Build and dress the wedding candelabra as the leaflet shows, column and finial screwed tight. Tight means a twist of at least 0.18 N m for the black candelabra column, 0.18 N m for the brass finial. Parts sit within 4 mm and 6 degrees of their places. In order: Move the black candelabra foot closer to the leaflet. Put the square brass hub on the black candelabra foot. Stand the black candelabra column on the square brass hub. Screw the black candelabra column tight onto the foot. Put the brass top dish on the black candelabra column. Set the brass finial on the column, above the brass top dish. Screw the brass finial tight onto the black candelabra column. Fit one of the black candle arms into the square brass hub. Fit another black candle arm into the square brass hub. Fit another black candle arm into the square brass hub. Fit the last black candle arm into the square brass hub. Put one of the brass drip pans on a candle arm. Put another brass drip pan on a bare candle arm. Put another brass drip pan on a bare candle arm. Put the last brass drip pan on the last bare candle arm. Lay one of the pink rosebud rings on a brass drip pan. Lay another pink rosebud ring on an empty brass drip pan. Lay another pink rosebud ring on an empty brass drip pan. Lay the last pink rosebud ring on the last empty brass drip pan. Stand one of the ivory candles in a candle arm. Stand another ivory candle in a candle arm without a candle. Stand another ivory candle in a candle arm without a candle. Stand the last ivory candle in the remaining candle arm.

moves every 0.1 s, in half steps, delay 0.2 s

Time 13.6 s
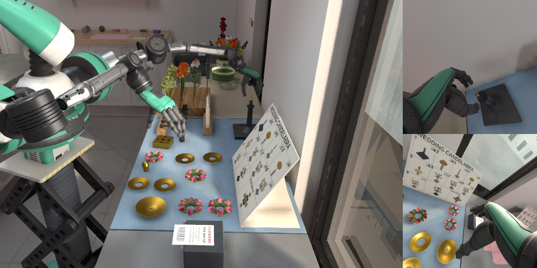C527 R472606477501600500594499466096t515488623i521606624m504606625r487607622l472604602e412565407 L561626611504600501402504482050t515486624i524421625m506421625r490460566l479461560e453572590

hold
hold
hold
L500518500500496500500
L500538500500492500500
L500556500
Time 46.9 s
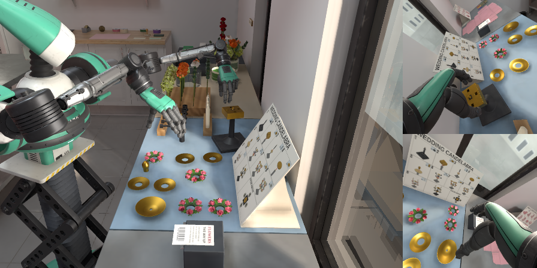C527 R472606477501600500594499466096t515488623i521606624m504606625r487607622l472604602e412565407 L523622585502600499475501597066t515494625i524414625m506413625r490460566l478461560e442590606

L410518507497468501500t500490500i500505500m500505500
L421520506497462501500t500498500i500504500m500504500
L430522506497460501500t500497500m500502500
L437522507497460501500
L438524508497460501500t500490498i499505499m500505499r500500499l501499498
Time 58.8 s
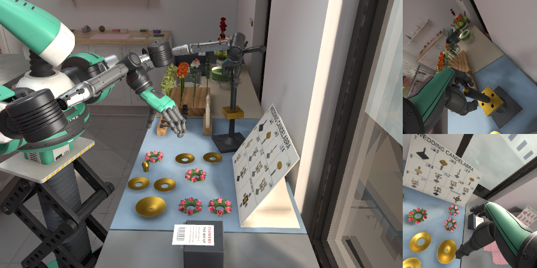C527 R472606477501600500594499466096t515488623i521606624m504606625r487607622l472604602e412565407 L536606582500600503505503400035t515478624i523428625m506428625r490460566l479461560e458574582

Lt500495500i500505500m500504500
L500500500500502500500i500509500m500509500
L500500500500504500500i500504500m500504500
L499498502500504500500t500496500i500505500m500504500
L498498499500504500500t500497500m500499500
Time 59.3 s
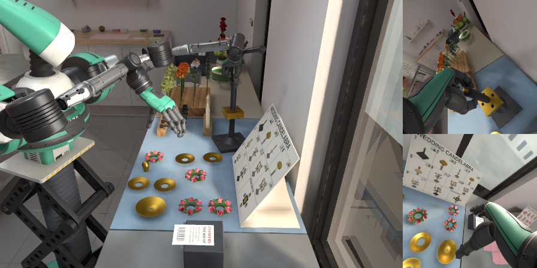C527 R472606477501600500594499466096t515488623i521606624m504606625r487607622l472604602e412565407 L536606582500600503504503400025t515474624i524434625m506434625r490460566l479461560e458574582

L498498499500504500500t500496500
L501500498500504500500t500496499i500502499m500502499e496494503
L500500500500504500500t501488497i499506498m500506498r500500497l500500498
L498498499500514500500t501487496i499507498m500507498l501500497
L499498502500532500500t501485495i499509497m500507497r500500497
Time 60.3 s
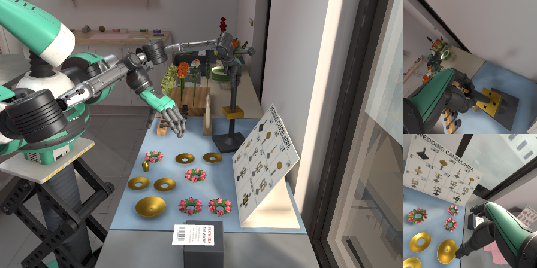C527 R472606477501600500594499466096t515488623i521606624m504606625r487607622l472604602e412565407 L536606582502600503453504412018t515470624i523437625m506436624r490460561l479460555e451575595

L500496504498612499500t502476491i498511496m500509496r500499497l500499498
L500496504498612499500t502478492l500499498
L500496504499610497500t501480493i498509497m499508497
L500496504499610497500t501481493m499507497r499499499
L500496504498612499500t500482494i499509497l500499499
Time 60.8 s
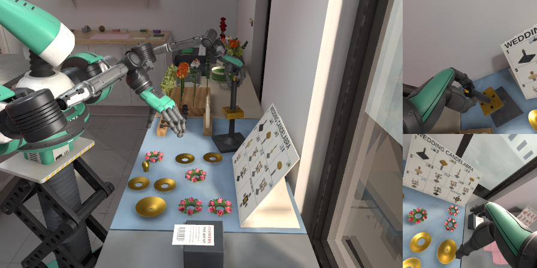C527 R472606477501600500594499466096t515488623i521606624m504606625r487607622l472604602e412565407 L536606582503600501400503500018t516470624i523437625m506437624r490459557l479459552e434582612

L500496504498612499500t500483494
L502496505498612499500r500499499e555480451
L501496503496600498500
L501496503496576498500
L499498502498546499500
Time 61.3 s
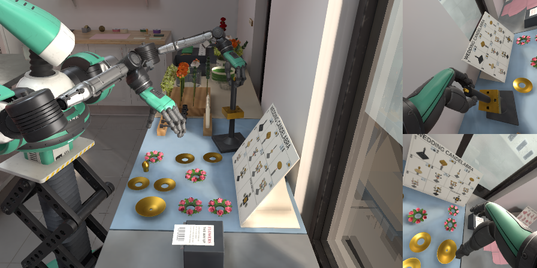C527 R472606477501600500594499466096t515488623i521606624m504606625r487607622l472604602e412565407 L536606583502600499436502577018t517469624i524436625m506436624r490458556l478458551e440581607

L500496500500522500500t498483494i498511497m500508497r500499499
L499496502499506502500
hold
hold
L500496500500498500500t499491497i499506498m500505498
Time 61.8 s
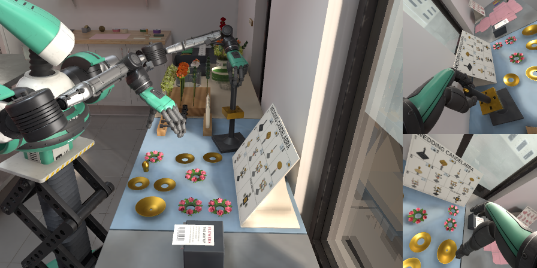C527 R472606477501600500594499466096t515488623i521606624m504606625r487607622l472604602e412565407 L536606583502600497461503592018t516469623i524436625m506436625r490457556l478458551e450578597

L500496500500494500500t501500500i501500500m500501500
L499496502500476500500t500501500i500499500m500499500
L497496501499454502500t500501500i500498500m500498500
L495498502499426502500t500501500i499498500m500498500
L495498502500402500500t500502500i499497500m500497500
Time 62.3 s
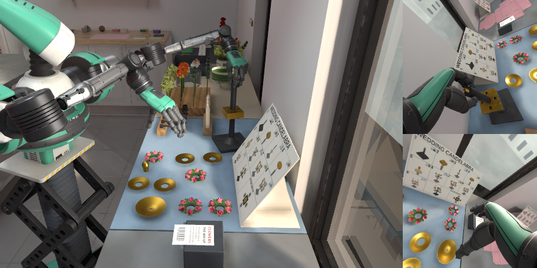C527 R472606477501600500594499466096t515488623i521606624m504606625r487607622l472604602e412565407 L536606583502600498451503587021t517471624i524434626m506434625r490457556l478458551e448579599

L494498499500392500500t499506500i500494500m500494500r500502504l500501503
L495500497500392500500t499507501i500494500m500494500
L498500495500390500500i500496499m500496500r500502507l501502506
Re499500502 L501500494500388500500i500499499m501499500r500501505e508488493
L503500495500388500500i500501500r500500504l500500503
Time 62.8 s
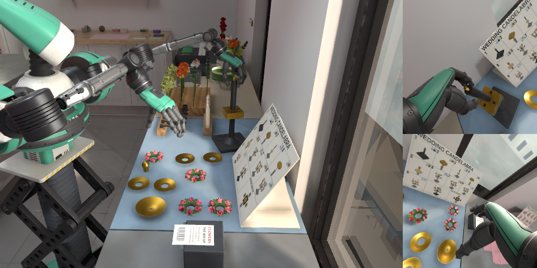C527 R472606477501600500594499466096t515488623i521606624m504606625r487607622l472604602e412565407 L535606583503600500402503519034t516477624i524427626m506428625r490459559l478459554e433583612

L502498496500386500500r500500502l500500502
L502500496500386500500r500500502l500500502
L502500496501386503500r500500502e566464430
L504502497501386503500
L504498497501388503500r500500501
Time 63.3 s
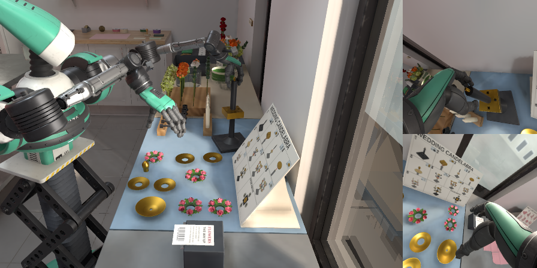C527 R472606477501600500594499466096t515488623i521606624m504606625r487607622l472604602e412565407 L535606583503600502438503422036t515479625i524427625m507427625r490459565l478461559e445577602

L502500496501408503500
L500500496500434504500
L497500496501464503500
L496500498
L497500501
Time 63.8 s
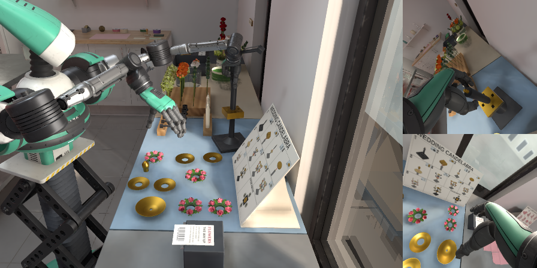C527 R472606477501600500594499466096t515488623i521606624m504606625r487607622l472604602e412565407 L536606582501600503502503400036t515479625i524427625m507427625r490459566l478460559e457573585

hold
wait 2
Lt500494500i500505500m500505500
L500498500500504500500m500510500
Li500505500m500505500
L500500500500504500500t500495500i500506500m500505500
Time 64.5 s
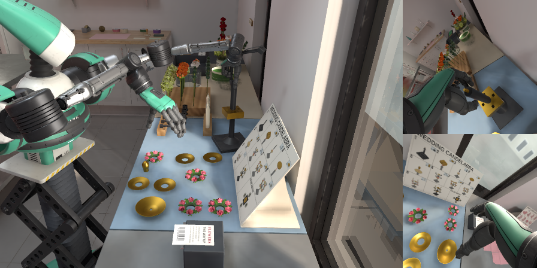C527 R472606477501600500594499466096t515488623i521606624m504606625r487607622l472604602e412565407 L536606582500600504504504400035t515478625i524428626m507428625r490459566l478460559e458573583

L500500500500504500500t500498500i500503500m499500500
L500500500500504500500t500491498i499504499m499505499r500500499
L500498500500504500500t501481493i499508497m499510496r500500497l501500498
L499498502500506500500t502474490i498512496m500513495
L499498502500522500500t502477491r500500497l501500497
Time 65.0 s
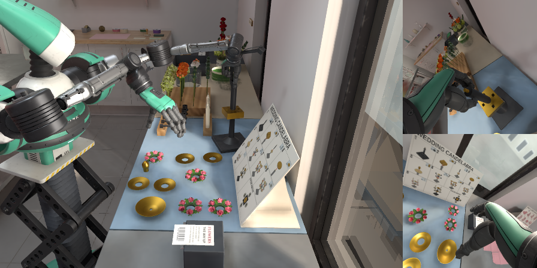C527 R472606477501600500594499466096t515488623i521606624m504606625r487607622l472604602e412565407 L536606582500600504500504400021t515471625i524435626m506435625r490459566l478460559e457574584

L499498502498542499500t502477492r500500497e474500545
L498498504498572499500t502478493l500500498
L499498506500596500500t502479493i499510497m499510496r500500497l500500498
L499498506501608498500t501481493i499509497l500499498
L500496504501610498500t501482494i499507498m500507497r500499497l500499498
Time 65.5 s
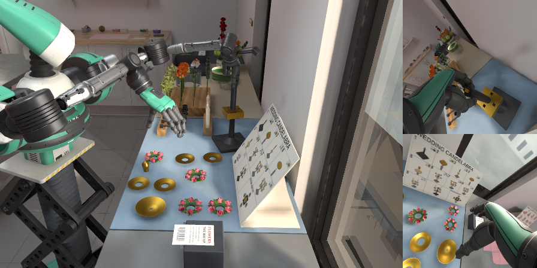C527 R472606477501600500594499466096t515488623i521606624m504606625r487607622l472604602e412565407 L536606582501600503471503404018t515470624i523436625m506437625r490460561l479460556e452574593

L500496504500612500500t500484495m500506498l500499498
L500496504498612499500i499506498r500499498l500499498
L500496504498612499500t500485495r499499498l500499498
L500496504499612497500e477508515
L500496504499612497500
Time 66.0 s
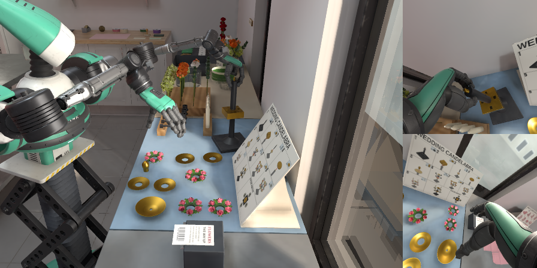C527 R472606477501600500594499466096t515488623i521606624m504606625r487607622l472604602e412565407 L536606583502600501404503471018t516470624i524436625m506438625r490459558l478459553e437582610

L501496503498610499500t499484495i499508498m500507497r500499499
L499496502498612499500t498484495i499509498m500508497e543484463
L500496500496608498500
L498496499496588498500i499510497
L498496499498562499500m500509496
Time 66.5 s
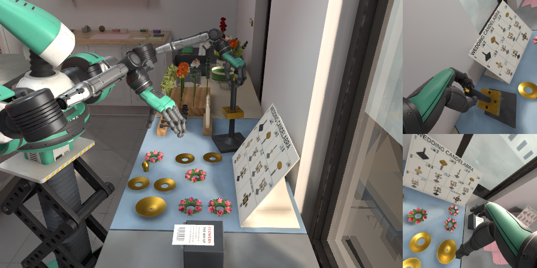C527 R472606477501600500594499466096t515488623i521606624m504606625r487607622l472604602e412565407 L536607583502600499429503571018t517469624i524435625m506437625r490458556l478458551e442580606

L498496499500534500500
Lt499486496i498508498m500508497
L496496500t499486496
hold
Lt499487496i499507498
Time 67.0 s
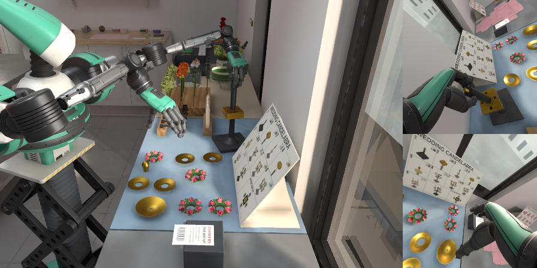C527 R472606477501600500594499466096t515488623i521606624m504606625r487607622l472604602e412565407 L536606583502600497461503592018t516469624i524436625m506437625r490457556l478458551e450578597

Lt500490497i499505498m500506497
Lt500497499i500502499m500502499
L497496501500494500500t500501500i500499500m500499500
L496496500500478500500t500501500i500499500m500499500
L496496500500456500500t500502500i500498500m500498500
L495498502500426500500t500502500i500498500m500498500
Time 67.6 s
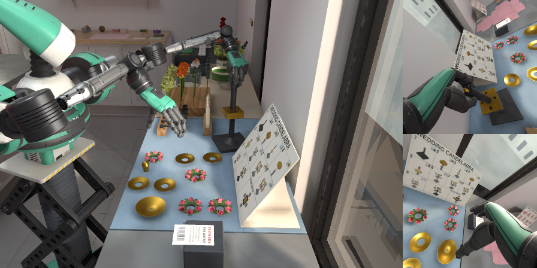C527 R472606477501600500594499466096t515488623i521606624m504606625r487607622l472604602e412565407 L536606583502600497458503591021t515471624i524434625m506435626r490457556l478458551e449578598

L495498502500402500500t500506500i500494500m500494499r500501501l500501501
L494500499500392500500t500506500i500494500m500493499r500503503l500500503
L497498496500392500500t500505500i500494500m500494499r500502506l500501504
L499498493498392499500i500498500m500498500l501503504e488498507
L501500494498388499500i500501500r500500503l501502504
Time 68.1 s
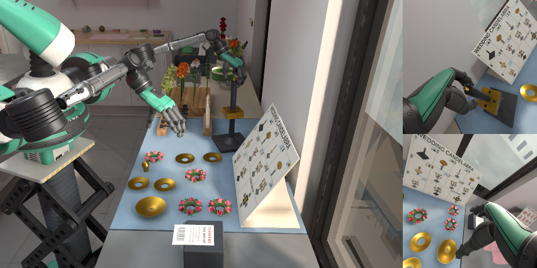C527 R472606477501600500594499466096t515488623i521606624m504606625r487607622l472604602e412565407 L535606583503600499407503538034t515477624i524428625m506428625r490460558l478459553e435583611

L502500496500386500500r500500502l501501504
L502502496502386501500r500500502e547472458
L502500496502388501500m501501500r500500502
L504498497502386501500r500500502l500500501
L504500497499386502500r500500502
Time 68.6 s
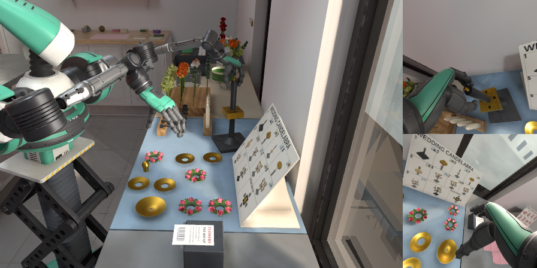C527 R472606477501600500594499466096t515488623i521606624m504606625r487607622l472604602e412565407 L535606582504600502423504436036t515478624i524428625m506427625r490460564l479461559e441578606

L504502497500390504500r500500502e571468401
L501502498500410504500
L499498497501434503500
L498502499501464503500
L498500499500486500500
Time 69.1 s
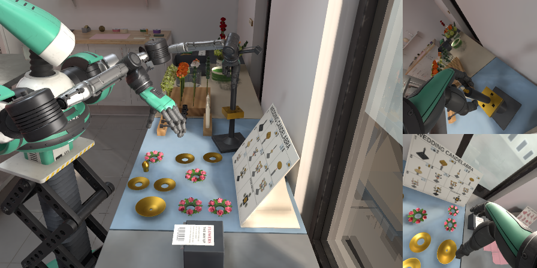C527 R472606477501600500594499466096t515488623i521606624m504606625r487607622l472604602e412565407 L536606582501600503497503400035t515478624i524428625m507428625r490460566l478461559e456572585

hold
L498498499500500500500
hold
Lt500498500i500502500m500502500
L500500500500502500500t500496500i500505500m500507500
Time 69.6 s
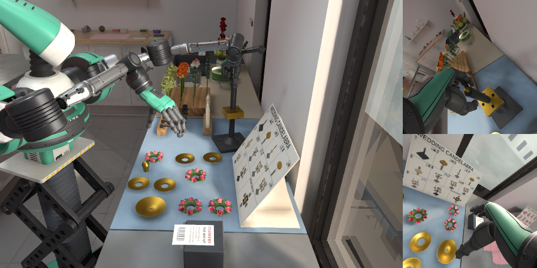C527 R472606477501600500594499466096t515488623i521606624m504606625r487607622l472604602e412565407 L536606582500600503504503400035t515478624i524428625m507428625r490460566l478461559e457573583

L500500500500504500500m500505500
L499500502500504500500t500496500i500505500m500505500
L499498502500504500500t500497500i500505500m500505500
L500498500500504500500t500497500i500505500
L500500500500504500500t500496500
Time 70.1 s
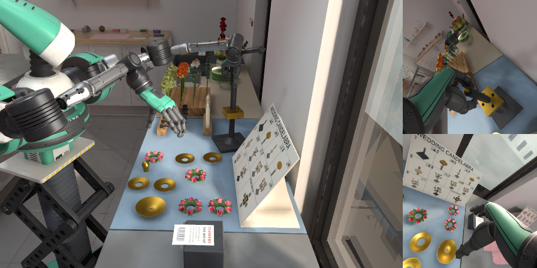C527 R472606477501600500594499466096t515488623i521606624m504606625r487607622l472604602e412565407 L536606582500600504502504400025t515474624i524433625m507434625r490460566l478461559e457573584

L500500500500504500500t500497499
L499500497500506500500t501486496i499508498m499507497r500499498l501500498
L498500499500520500500t502476492i498513496m499512495r500500497
L500498500500540500500t502477492l501500497
L501498503500568500500t502480494r500500497
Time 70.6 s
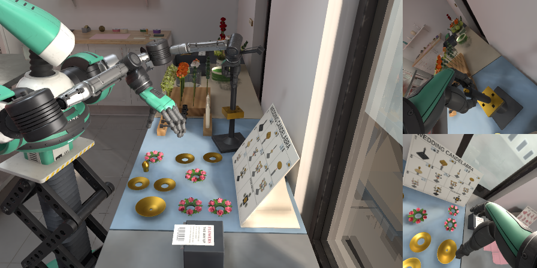C527 R472606477501600500594499466096t515488623i521606624m504606625r487607622l472604602e412565407 L536606582500600504493504400018t515470624i524436626m506437625r490460564l479461558e456573586

L500498504500594500500t501487496i498509497m500508497r500500497l501500497
L498498504499608497500i499508498m500507498r500500497
L498498504498610499500i499507498r500500497l500500498
L500498504500610500500t501487497m500506498r500500497l500500498
L500498504500610500500t500488497l500500498
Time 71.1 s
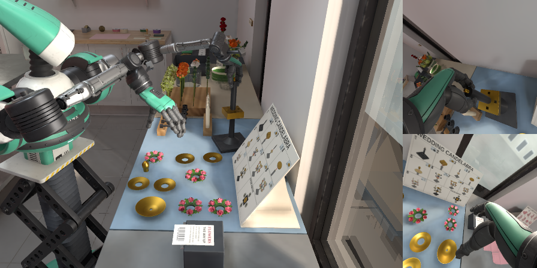C527 R472606477501600500594499466096t515488623i521606624m504606625r487607622l472604602e412565407 L536606583502600502424503436019t515471624i524437626m506438625r490460560l479461554e442579605

L498498504498610499500t500489497i498506498m500505498r500499498l500499498
L498498504498610499500t499490497m500504498
Re499500502 L498498504498610499500t499491498i499506498r500499499e494496504
L499498502498610499500t499492498r499499499l500499499
L499496502498612499500t499490498i499508498m500506498
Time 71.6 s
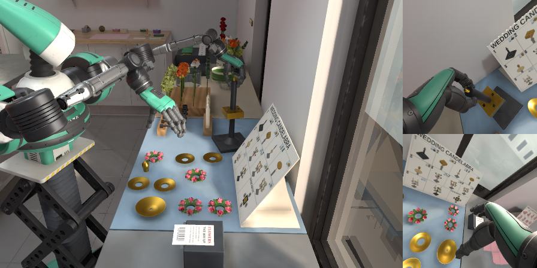C527 R472606477501600500594499466096t515488623i521606624m504606625r487607622l472604602e412565407 L536607583503600500404503528019t516470624i524435626m506437625r491459558l479460552e434582612

L499498502498610499500t499490497i498509497m500507497r499499499l500499499
L497498501496590498500r500499499
L496498500497564501500r500498499
L496498500499536502500
Lt500488497m499508497
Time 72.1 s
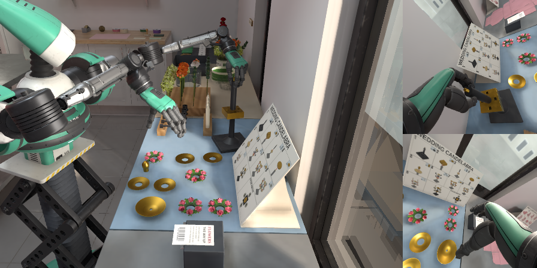C527 R472606477501600500594499466096t515488623i521606624m504606625r487607622l472604602e412565407 L536607583503600497452504587019t515470624i524436625m507437625r490458556l478459551e445579603

Lt500486496i499509497
Lt501485496m499509497
Lt501488497i499508498m500507497
Lt501496499i499503499m500503499
L497496501500494500500t500501500i500499500m501500500
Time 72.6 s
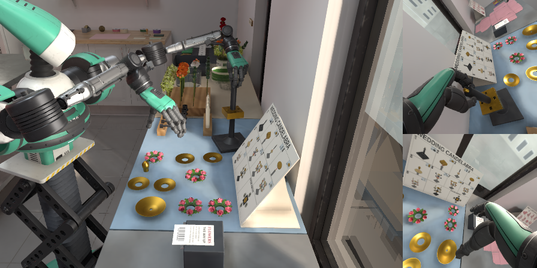C527 R472606477501600500594499466096t515488623i521606624m504606625r487607622l472604602e412565407 L536607583502600497461503592018t514470624i524436625m506437625r490457556l478459551e449578597

L496496503500478500500t500502500i500499500m500499500
L495496502499458502500t500502500i500498500m500498500
L493498501499430502500t500503500i499498500m500498499
L493500501500404500500t500505500i499495500m500495499r500501501l500500501
L494500499500392500500t501506500i499493500m500494499r500502503l500501503
L496498498500390500500m500494499r500503504
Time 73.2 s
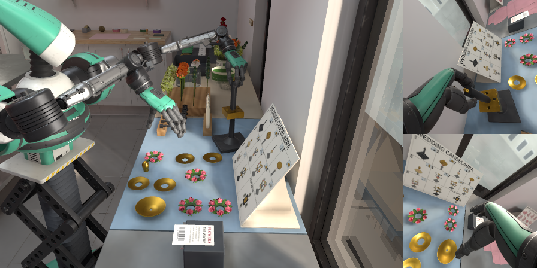C527 R472606477501600500594499466096t515488623i521606624m504606625r487607622l472604602e412565407 L536606583502600498437503578025t514472624i524433626m506433626r490457556l478459551e442580605

L500498496500390500500i500497499r500501506l501502506
L501500494501388498500i501500499m500500501r500501504l500500504e504488493
L501500494501388498500i501501500m500502501l500500503
L503498495500388500500r500500502l500500502
L502502496499388502500r500500502
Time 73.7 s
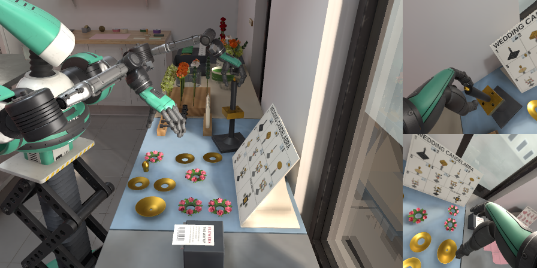C527 R472606477501600500594499466096t515488623i521606624m504606625r487607622l472604602e412564407 L535606583503600501402504482037t515478624i524427625m506426625r490460562l478460557e435581611

L504502497499386502500r500500502e567464431
L504500497501386503500r500500502l501500501
L504498497501388503500
L503502495501408503500
L502502496501432503500
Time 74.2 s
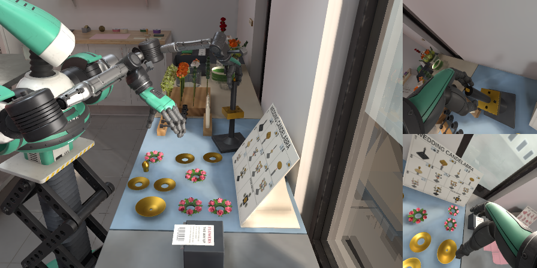C527 R472606477501600500594499466096t515488623i521606624m504606625r487607622l472604602e412565407 L536606582502600502462503408036t515478624i524427625m506428626r490460565l479461559e451574593

L500500500501462503500
hold
L497500501
L498500499500500500500
hold
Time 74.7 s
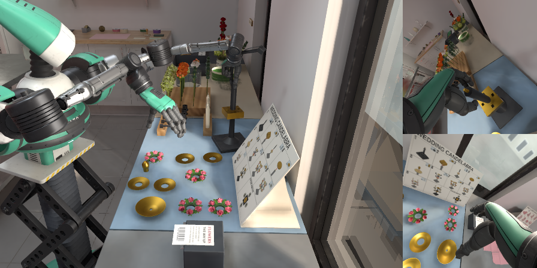C527 R472606477501600500594499466096t515488623i521606624m504606625r487607622l472604602e412565407 L536606582500600503503503400036t515478624i524427625m506428626r490460566l479461559e457573583

Li500502500m500503500
Lt500494501i500507500m500506500
L500500500500502500500t500491501i500505500
L500500500500504500500t500496500i500505500m500506499
L499498502500504500500t500495500i500505500m500505500
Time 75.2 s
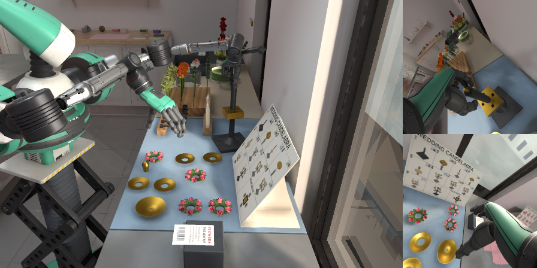C527 R472606477501600500594499466096t515488623i521606624m504606625r487607622l472604602e412565407 L536606582500600503503503400033t515478624i524429625m506430626r490460566l479461559e457573583

L497498501500504500500t501493498i499504499m500504498
L498498499500504500500t502483495i498508498m500508497r500500497l500500498
L500498500500504500500t502477491i498511496m500511495
L500498500500506500500t502479493r500500497l501500497
L499498502500518500500i499512497r500500497
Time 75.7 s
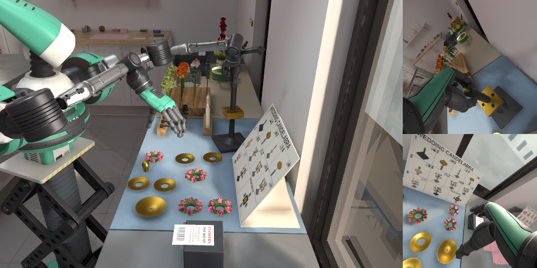C527 R472606477501600500594499466096t515488623i521606624m504606625r487607622l472604602e412565407 L536606582500600503499503400020t515470624i524435625m506436625r490460565l479461559e457573584

L499498502500538500500l501499498e477494538
L499498502501566498500t501480493i498510497m499510496r500500497l500500498
L500498504501592498500t501481494i498509497r500500497l500500498
L499498506500606500500t501483495i499508497m499508497l500500498
L499496506500610500500t501484495r500499497l500499498
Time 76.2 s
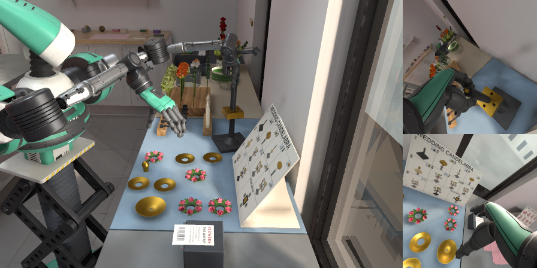C527 R472606477501600500594499466096t515488623i521606624m504606625r487607622l472604602e412564407 L536607582501600504472504404018t515469624i524436625m506436625r490460561l479460555e452573592

L500496504498610499500t501485495i499507498m500506498l500499498
L500496504498610499500l500499498
L500496504499610497500i499506498m500505498r500499499
L500496504499610497500t499485496i499507498m500506498l500499499
L501496503498610499500r499499499
